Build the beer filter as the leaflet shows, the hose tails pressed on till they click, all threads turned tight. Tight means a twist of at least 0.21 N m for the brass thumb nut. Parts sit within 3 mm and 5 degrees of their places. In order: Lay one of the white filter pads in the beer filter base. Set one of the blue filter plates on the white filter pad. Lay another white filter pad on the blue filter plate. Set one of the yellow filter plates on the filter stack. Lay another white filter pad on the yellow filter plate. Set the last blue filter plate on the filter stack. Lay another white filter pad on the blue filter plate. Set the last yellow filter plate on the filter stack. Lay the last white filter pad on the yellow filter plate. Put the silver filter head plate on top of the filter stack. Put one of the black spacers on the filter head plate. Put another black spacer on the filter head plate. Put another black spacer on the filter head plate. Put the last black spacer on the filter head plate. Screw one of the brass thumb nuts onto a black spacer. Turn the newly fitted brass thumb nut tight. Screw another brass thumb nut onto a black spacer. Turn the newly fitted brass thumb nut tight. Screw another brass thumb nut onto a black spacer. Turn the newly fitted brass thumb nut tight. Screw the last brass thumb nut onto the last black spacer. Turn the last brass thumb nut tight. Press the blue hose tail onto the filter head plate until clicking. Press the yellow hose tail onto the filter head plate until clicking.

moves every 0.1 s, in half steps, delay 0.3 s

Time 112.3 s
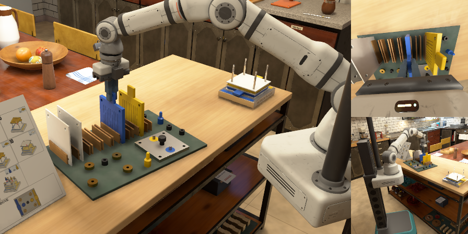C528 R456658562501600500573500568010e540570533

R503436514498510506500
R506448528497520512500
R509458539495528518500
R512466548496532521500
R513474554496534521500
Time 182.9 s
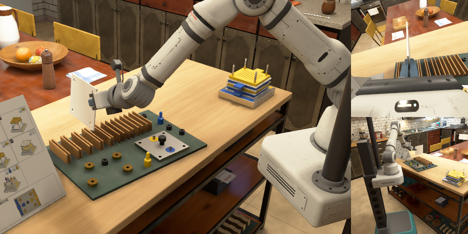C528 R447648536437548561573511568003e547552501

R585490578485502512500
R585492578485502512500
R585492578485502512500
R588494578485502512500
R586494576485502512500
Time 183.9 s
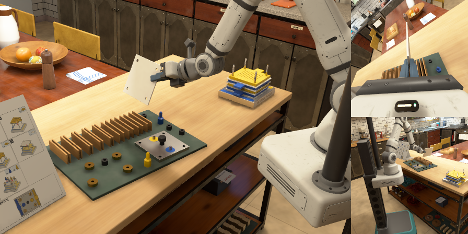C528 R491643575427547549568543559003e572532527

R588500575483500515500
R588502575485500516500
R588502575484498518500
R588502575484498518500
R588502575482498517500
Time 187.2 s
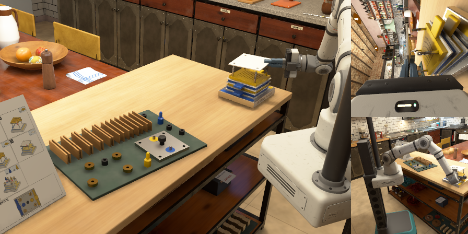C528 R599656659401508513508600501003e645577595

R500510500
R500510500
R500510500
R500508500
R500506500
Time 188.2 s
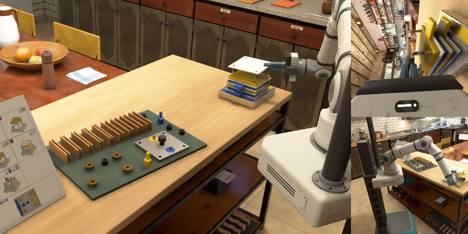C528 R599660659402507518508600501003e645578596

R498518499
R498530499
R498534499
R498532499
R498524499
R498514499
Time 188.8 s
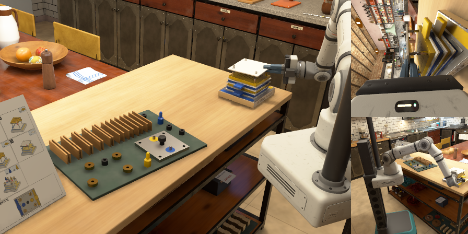C528 R599663659402507518508600501003e645581597

hold
hold
hold
R498500499498500499510
R498500499498500499506
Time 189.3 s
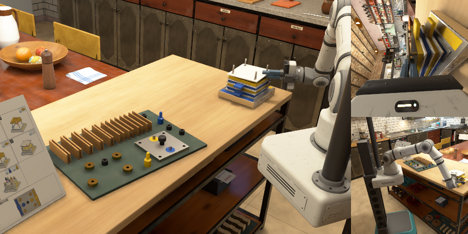C528 R599668659402507518508600501003e646585598

hold
hold
R508498498
R524496496
R540494493502500501538
R552492488503500499500
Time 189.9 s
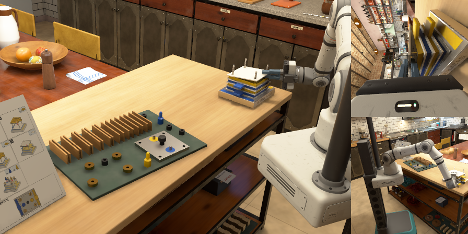C528 R599668659402508518508600500008e646585598

R542478482505498496500
R513456475511496490500
R475436472520492484500
R444426469526490481500
R426426467527490479500
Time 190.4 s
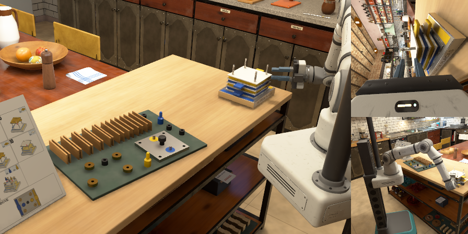C528 R608666657402508518509600502025e651583596

R414434464526490478500
R407450460524490477500
R401470454524492477500
R403490448522494476500
R404506441522494473500
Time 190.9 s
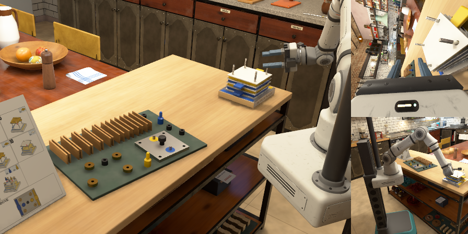C528 R595649649403521514524594523046e641560587

R408518436520494472500
R410524433518496471500
R413526432518498469500
R415526429518498469500
R417528426518498469500
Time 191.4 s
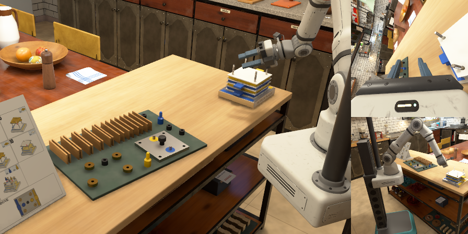C528 R568648634410541514543579543046e624545577

R420528425516498467500
R422528424514498466500
R425528421513498465500
R427530418512496467500
R428530416509496468500
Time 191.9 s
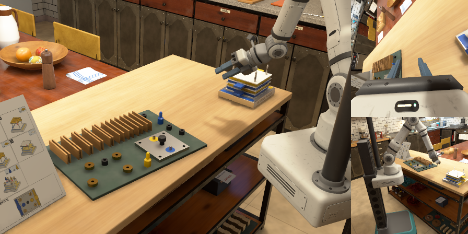C528 R547655616424562521561557555046e607536564

R431530415507496467500
R433530415505496465500
R435530411502494463500
R435530411499494464500
R441528417497496467500
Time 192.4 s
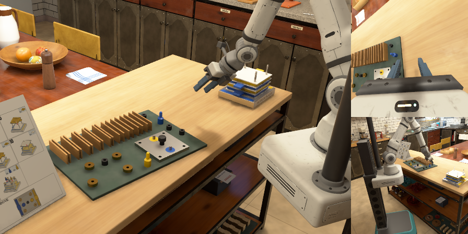C528 R529663595445580525573531561046e590532550

R454524430494498472500
R464518441493498477500
R467518441491496477500
R456522427486496474500
R446526413482494469500
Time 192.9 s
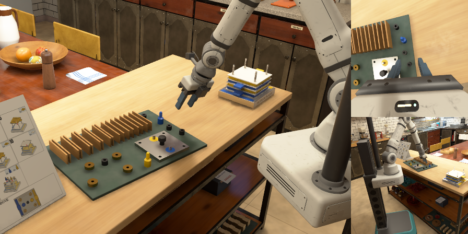C528 R516669577467592522576512564046e575534537

R445526408479494470500
R451524414478494472500
R465518435482496479500
R476512459487498487500
R489504481
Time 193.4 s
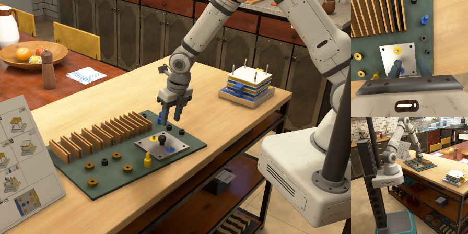C528 R503675555491599508575501566046e562541531

R497500493497500498500
hold
hold
hold
R500510500
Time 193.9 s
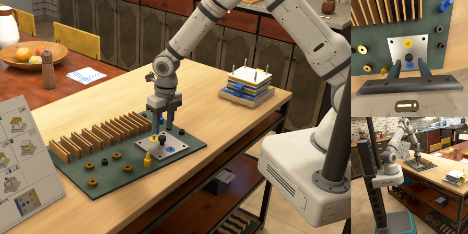C528 R499677548500600500574500567046e556546528

R498522499
R497536498
R498544496
R499540497
R500530500
R499516502
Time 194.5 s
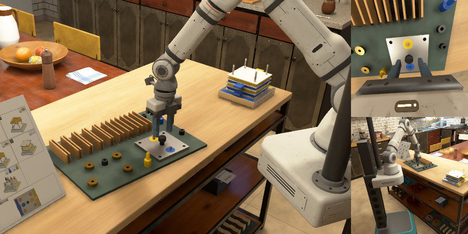C528 R499681548500600500574500567046e553548529

hold
hold
R501498498500500500460
R501498498500500500460
R500498500500500500460
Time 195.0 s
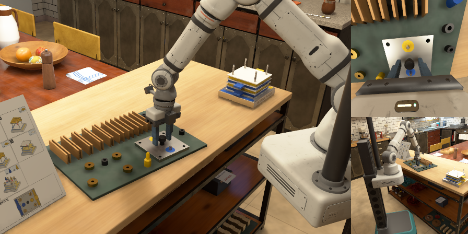C528 R499688547500600500574500567046e550553530

R500500500500500500464
hold
R500500500
hold
hold
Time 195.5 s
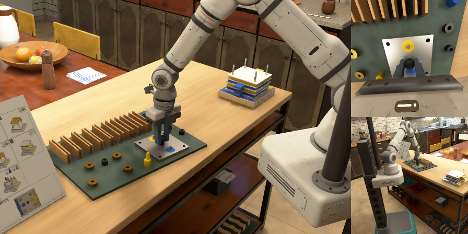C528 R499688547500600500574500567026e550552530

R500486500
R502468504
R511444519500506500500
R525426539500512500500
R537426564501518498500
R548436581499524497500
R555448589499528497500
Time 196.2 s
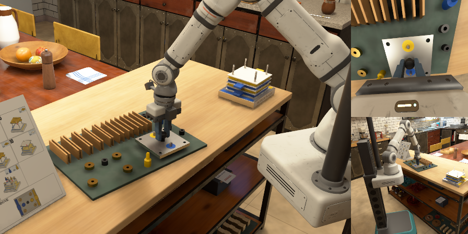C528 R500683549501600500575500566025e553549530

R557450593499528497500
R560454593500528496500
R560458593502530497500
R561460594502530497500
R562460592502530497500
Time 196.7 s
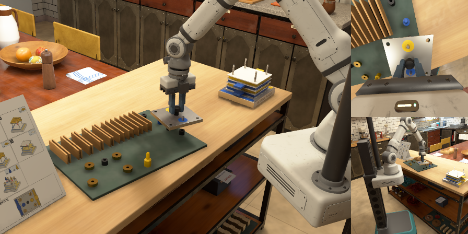C528 R511668568502600499587498550025e566540537

R565462591502528497500
R566464590503528499500
R568466591503530499500
R568466591503530499500
R569468589503530499500
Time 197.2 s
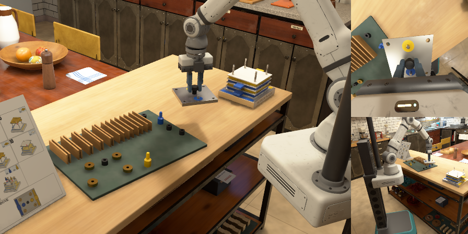C528 R527659591505600499597495526025e577537546

R570468587504530500500
R573470587504532500500
R573472587504530500500
R573474587502530501500
R573476587502530501500
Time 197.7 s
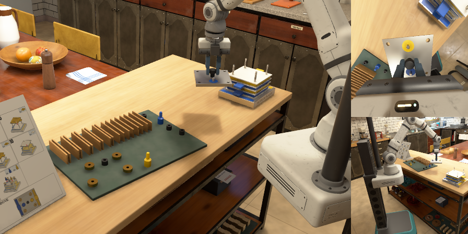C528 R542652612505600500600495502025e587536554

R576476586502532501500
R576480586503530502500
R577482584502530504500
R577484584502530504500
R577490584501530503500
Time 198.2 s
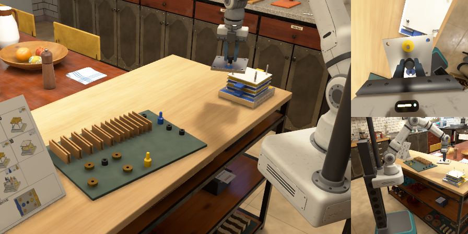C528 R560646634504600500597496475025e596539563

R576498582501528503500
R569514575500526504500
R559528564501522503500
R536534540501514503500
R515532517
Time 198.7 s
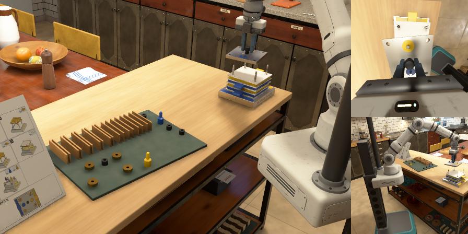C528 R582644658502600500586499449025e605546575

R502516501
hold
hold
hold
hold
